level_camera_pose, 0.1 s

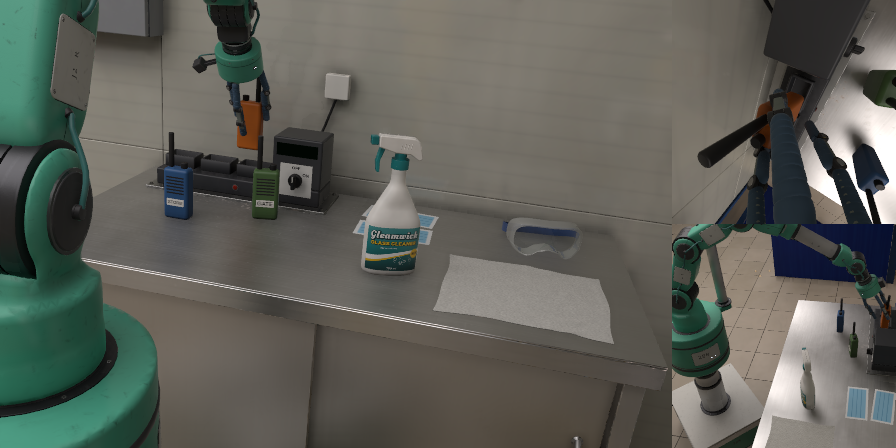R -181 341 1549, 9 88 47, 75 25 -62, 68. Camera 536, 3 36 93, 100 -8 0
R455585637509588547575525438068

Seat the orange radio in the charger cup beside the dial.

R459591639511587547573525437055
